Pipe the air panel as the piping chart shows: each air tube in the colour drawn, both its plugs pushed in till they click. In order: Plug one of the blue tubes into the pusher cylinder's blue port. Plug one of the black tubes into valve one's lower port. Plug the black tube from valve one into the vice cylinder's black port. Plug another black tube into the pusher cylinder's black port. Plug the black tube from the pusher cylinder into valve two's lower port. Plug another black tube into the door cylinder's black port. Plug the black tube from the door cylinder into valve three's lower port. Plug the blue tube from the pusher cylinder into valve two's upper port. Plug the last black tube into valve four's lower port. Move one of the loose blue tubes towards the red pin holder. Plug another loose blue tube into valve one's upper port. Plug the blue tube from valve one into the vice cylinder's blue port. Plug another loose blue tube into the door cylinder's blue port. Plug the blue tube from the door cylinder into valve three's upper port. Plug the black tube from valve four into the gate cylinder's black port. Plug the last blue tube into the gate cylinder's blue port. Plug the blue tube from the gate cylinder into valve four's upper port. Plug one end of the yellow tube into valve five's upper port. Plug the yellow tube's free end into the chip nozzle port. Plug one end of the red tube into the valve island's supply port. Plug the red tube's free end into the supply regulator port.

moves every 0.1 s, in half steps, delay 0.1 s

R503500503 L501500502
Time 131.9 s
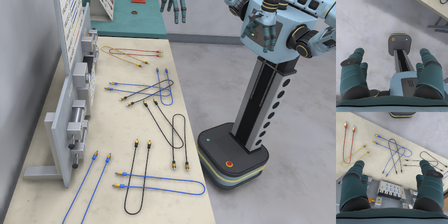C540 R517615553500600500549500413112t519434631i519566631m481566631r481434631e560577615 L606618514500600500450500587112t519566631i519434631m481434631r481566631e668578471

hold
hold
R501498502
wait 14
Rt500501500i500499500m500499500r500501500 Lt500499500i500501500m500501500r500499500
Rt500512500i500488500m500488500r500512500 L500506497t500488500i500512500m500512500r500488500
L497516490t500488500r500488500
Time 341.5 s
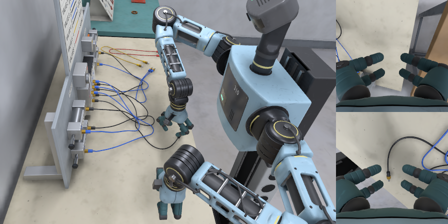C540 R528696447500600501413500549036t519474611i519526610m481526610r481474610e507610513 L519666351492598520511521403028t519522609i519478609m481478609r481522609e592620303

Re498502494 L578472396476502489500e581506515
L563478416474500490500e556508512
L545484441475500492500
L526492469482500494500
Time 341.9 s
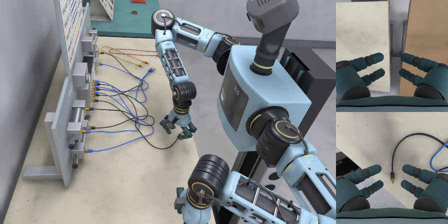C540 R530698447500600500413500549036t519474611i519526610m481526610r481474610e507610513 L532662333497600506512506401028t519522609i519478609m481478609r481522609e604621305

hold
hold
hold
L501498502499500498500
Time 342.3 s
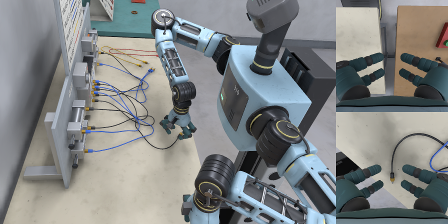C540 R530698447500600500413500549036t519474611i519526610m481526610r481474610e507610513 L534661330499600500512501401028t519522609i519478609m481478609r481522609e605621306

hold
L501498502
R501502504
hold
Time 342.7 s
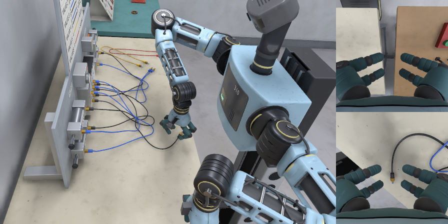C540 R530698447500600500413500549036t519474611i519526610m481526610r481474610e507610513 L534661330500600500512500401028t519522609i519478609m481478609r481522609e604621305

hold
hold
R503524503500502500500t500503499i500496499m500496499r500504499
R503548503500506500500
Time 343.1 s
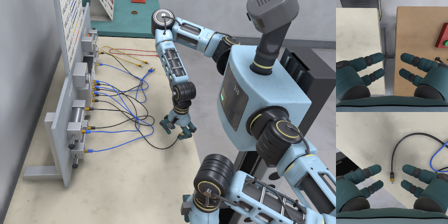C540 R530699448500600500413500549035t519474610i519525610m481525610r481475610e507610513 L534661330500600500512500401028t519522609i519478609m481478609r481522609e604621305

R504564505t500503499e491550492
R503564503498506501500t500504499i500494499m500494499r500505499e496564501
R503550503t500506500r500505500e499558506 Le497502500
R503534503t500505500i500495500m500495500r500505500e504546505
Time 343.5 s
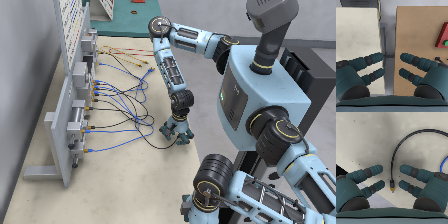C540 R530710448500600500415500552024t519480609i519519609m481520609r481480609e506620512 L533661330500600500512500401028t519522609i519478609m481478609r481522609e604621305

R503516503t500505500i500495500m500495500r500505500e504526505
Rt500505500i500495500m500495500r500505500
Rt500505500i500495500m500495500r500505500
R500504503t500505500i500495500m500495500r500505500
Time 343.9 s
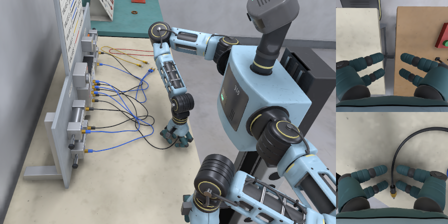C540 R530711448500600500415500552011t519486609i519514609m481514609r481486609e506623513 L534661330500600500512500401028t519522609i519478609m481478609r481522609e604621305

Rt500505500i500495500m500496500r500504500
Rt500504501i500496501m500496501r500504501
Rt500504501i500496501m500496501r500504501
Rt500504501i500496501m500496501r500504501
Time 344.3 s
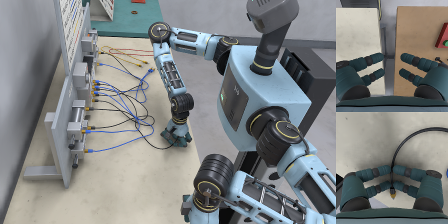C540 R530711448500600500415500552000t519492609i519508609m481509608r481491608e506623513 L534661330500600500512500401028t519522609i519478609m481478609r481522609e604621305

Rt500505501i500495501m500496501r500504501
R503502503t500505500i500495500m500495500r500505500
R501496504500498500500i500497500m500495500r500505500
R499488506502492499500t500504497i500494496m500494496r500506496e505504509
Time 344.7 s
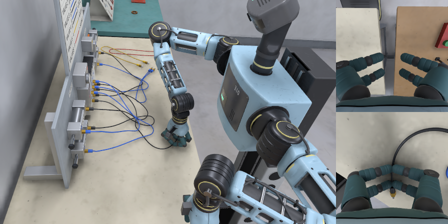C540 R530711448500600499414500552000t519494611i519508611m481507611r481492611e506623513 L534661330500600500512500401028t519522609i519478609m481478609r481522609e604621305

R495476509500476500500t500510491i500485487m500485487r500515487e507490512
R490464510500460500500t500515485i500478477m500479477r500521477
R487458513500448500500t500516484i500477475m500478476r500522476
R487460513500444500500i500478476r500521477
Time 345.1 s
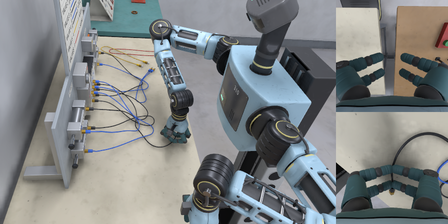C540 R528706449500600500406500534000t519495609i519506609m481505609r481495609e507619516 L534661330500600500512500401028t519522609i519478609m481478609r481522609e604620305

R490468510500454500500r500520478
R493478508500468500500
hold
R500496503501492502500
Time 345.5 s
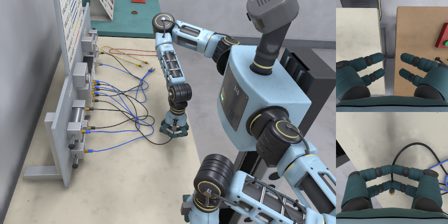C540 R527701451500600500401500512000t519495609i519506609m481505609r481495609e509616519 L534661330500600500512500401028t519522609i519478609m481478609r481522609e604620305

hold
hold
hold
R501498502
B500499500
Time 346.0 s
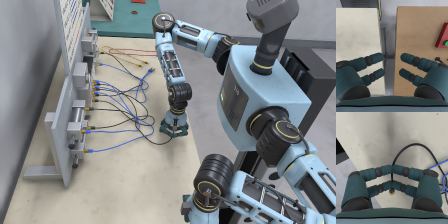C540 R526701451499600500401499511000t519495609i519506609m481505609r481495609e508615518 L534661330500600500512500401028t519522609i519478609m481478609r481522609e604620305

B500497500
B500495500
B500493500
B500492500
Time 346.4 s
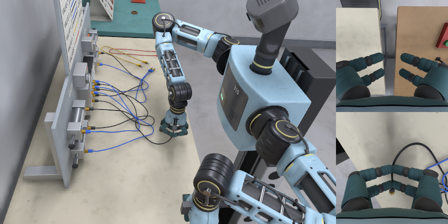C540 R526701452499600500401499511000t519495609i519506609m481505609r481495609e508615520 L533661332500600500512500401028t519522609i519478609m481478609r481522609e604620307

B500491500
B500490500
B500490500
B500490500
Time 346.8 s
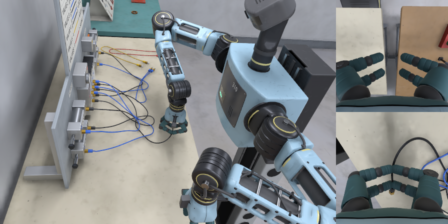C540 R526701456499600500401499511000t519495609i519506609m481505609r481495609e508615524 L533661336500600500512500401028t519522609i519478609m481478609r481522609e604620311

B500489500
B500489500
B500490500
B500491500
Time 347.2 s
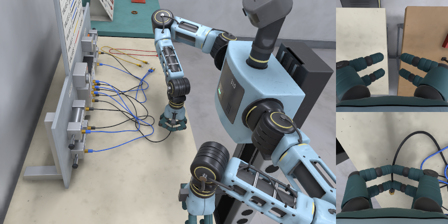C540 R525701460499600500401499511000t519495609i519506609m481505609r481495609e507615528 L532661340500600500512500401028t519522609i519478609m481478609r481522609e603620315

B500492500
B500493500
R501500502 B500495500
B500497500
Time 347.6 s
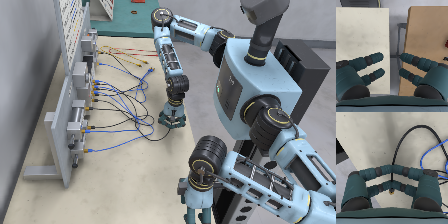C540 R525701463499600500401499511000t519495609i519506609m481505609r481495609e507615531 L532661343500600500512500401028t519522609i519478609m481478609r481522609e603620318

hold
B500499500
B500498500
B500496500
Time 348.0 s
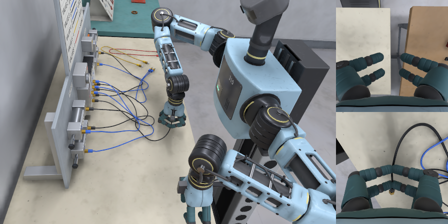C540 R525701464499600500401499511000t519495609i519506609m481505609r481495609e507615532 L532661344500600500512500401028t519522609i519478609m481478609r481522609e603620319

B499495500
B499494500
B500492500
B500491500
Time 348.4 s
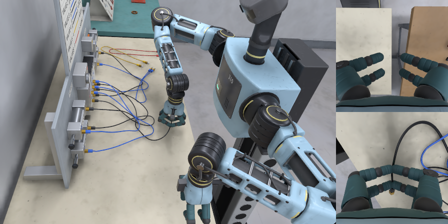C540 R525701466499600500401499511000t519495609i519506609m481505609r481495609e507615534 L532661346500600500512500401028t519522609i519478609m481478609r481522609e603620322

B500490500
B500490500
B500489500
B500489500
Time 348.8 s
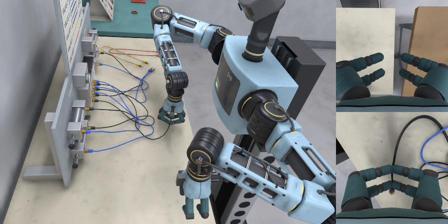C540 R524701470499600500401499511000t519495609i519506609m481505609r481495609e506615539 L531661350500600500512500401028t519522609i519478609m481478609r481522609e602620326

B500489500
B500490500
B500491500
B500493500
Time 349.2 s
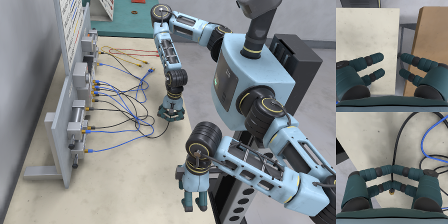C540 R524701475499600500401499511000t519495609i519506609m481505609r481495609e506615543 L531661355500600500512500401028t519522609i519478609m481478609r481522609e601620330

B500494500
B500495500
B500496500
hold
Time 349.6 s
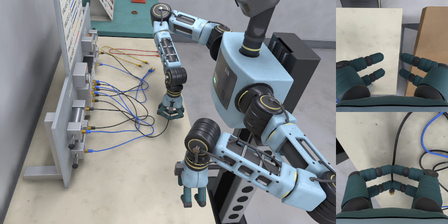C540 R523701477499600500401499511000t519495609i519506609m481505609r481495609e505615545 L530661357500600500512500401028t519522609i519478609m481478609r481522609e601620332

hold
B500499500
B500497500
B500494500
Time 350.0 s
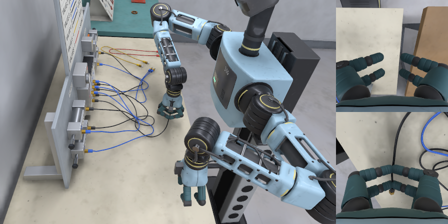C540 R523701478499600500401499511000t519495609i519506609m481505609r481495609e505615545 L530661357500600500512500401028t519522609i519478609m481478609r481522609e601620332

B500493500
B500492500
B500491500
B500490500
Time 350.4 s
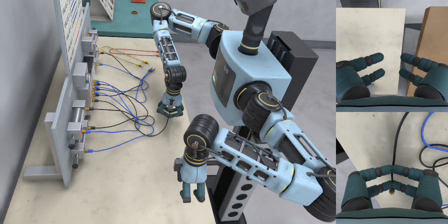C540 R523701481499600500401499511000t519495609i519506609m481505609r481495609e505615549 L530661361500600500512500401028t519522609i519478609m481478609r481522609e601620336

B500489500
B500489500
B500489500
B500490500
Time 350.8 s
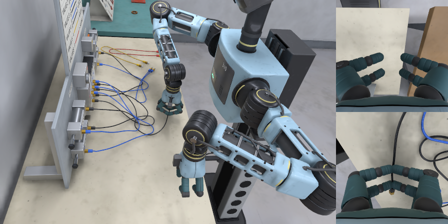C540 R522701485499600500401499511000t519495609i519506609m481505609r481495609e504615553 L529661365500600500512500401028t519522609i519478609m481478609r481522609e600620340

B500491500
B500491500
B500492500
B500494500
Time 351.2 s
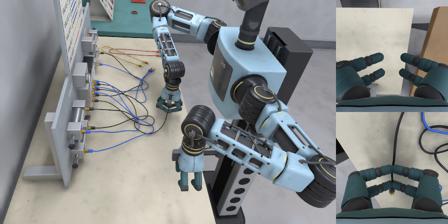C540 R522701489499600500401499511000t519495609i519506609m481505609r481495609e504615556 L529661368500600500512500401028t519522609i519478609m481478609r481522609e600620343

B500496500
B500497500
hold
B500499500
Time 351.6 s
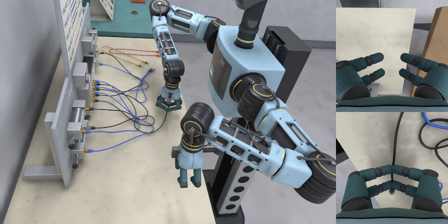C540 R522701491499600500401499511000t519495609i519506609m481505609r481495609e504615558 L529661370500600500512500401028t519522609i519478609m481478609r481522609e600620345

B500498500
B499496500
B499494500
B500493500
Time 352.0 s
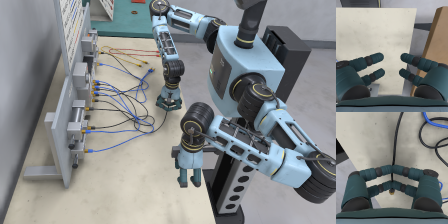C540 R522701492500600500401499511000t519495609i519506609m481505609r481495609e504615560 L529662371500600500512500401028t519522609i519478609m481478609r481522609e600620347

B500492500
B500491500
B500490500
B500489500
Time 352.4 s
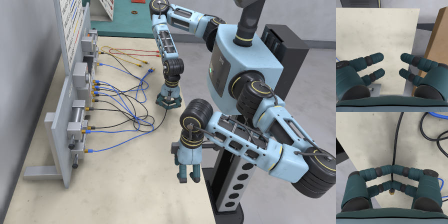C540 R521701495499600500401499511000t519495609i519506609m481505609r481495609e503615563 L528661375500600500512500401028t519522609i519478609m481478609r481522609e599620350

B500489500
B500489500
B500490500
B500491500
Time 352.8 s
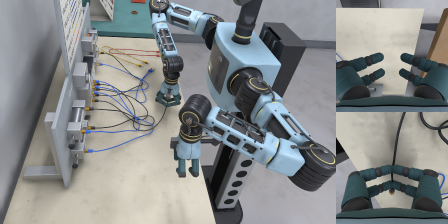C540 R521701500499600500401499511000t519495609i519506609m481505609r481495609e503615568 L528661379500600500512500401028t519522609i519478609m481478609r481522609e599620355

B500492500
B500493500
B500494500
B500495500
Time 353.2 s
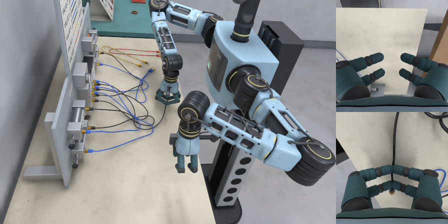C540 R520701503499600500401499511000t519495609i519506609m481505609r481495609e502615571 L527661383500600500512500401028t519522609i519478609m481478609r481522609e598620358

hold
hold
B500499500
B500497500
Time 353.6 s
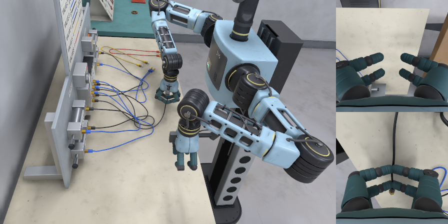C540 R520701504499600500401499511000t519495609i519506609m481505609r481495609e502615571 L527661384500600500512500401028t519522609i519478609m481478609r481522609e598620359

B500495500
B500494500
B500493500
B500492500
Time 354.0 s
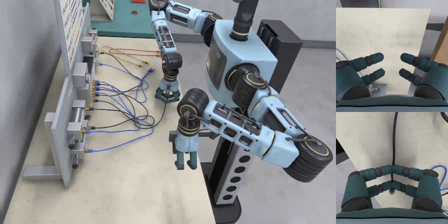C540 R520701506499600500401499511000t519495609i519506609m481505609r481495609e502615574 L527661386500600500512500401028t519522609i519478609m481478609r481522609e598620361

B500490500
B500489500
B500489500
B500490500
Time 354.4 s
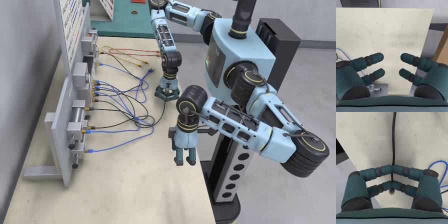C540 R519701510499600500401499511000t519495609i519506609m481505609r481495609e501615578 L527661390500600500512500401028t519522609i519478609m481478609r481522609e597620365

B500490500
B500490501
B500491501
B500492500
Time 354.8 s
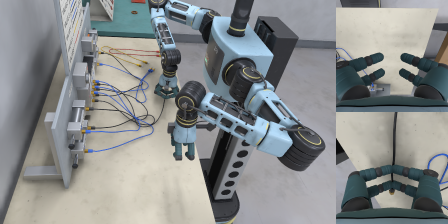C540 R519701514499600500401499511000t519495609i519506609m481505609r481495609e501615582 L526661394500600500512500401028t519522609i519478609m481478609r481522609e597620369

B500493499
B499494500
B499496500
hold
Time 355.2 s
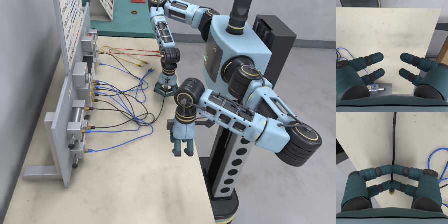C540 R519701517500600500401500511000t519495609i519506609m481505609r481495609e501615585 L526661397500600500512500401028t519522609i519478609m481478609r481522609e597620372

B501499500
B500497500
B500494500
B500492500
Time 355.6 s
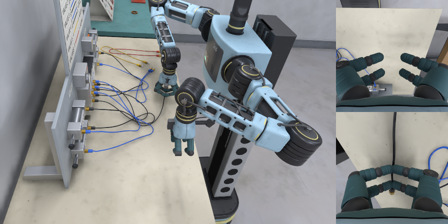C540 R519701517499600500401499511000t519495609i519506609m481505609r481495609e501615585 L526661397500600500512500401028t519522609i519478609m481478609r481522609e597620372

B500491500
B500491500
B500493500
B500495500
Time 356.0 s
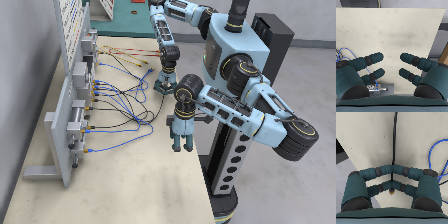C540 R518701522499600500401499511000t519495609i519506609m481505609r481495609e500615589 L525661401500600500512500401028t519522609i519478609m481478609r481522609e596620376

hold
hold
R501498502
R495494507500496500500
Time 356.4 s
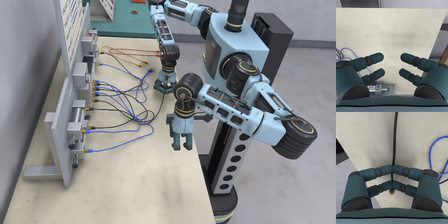C540 R518701522499600500401499511000t519495609i519506609m481505609r481495609e500615590 L525661402500600500512500401028t519522609i519478609m481478609r481522609e596620377

R486488514500492500500
R471474528500482500500
R457460542500472500500
R445444559500460500500
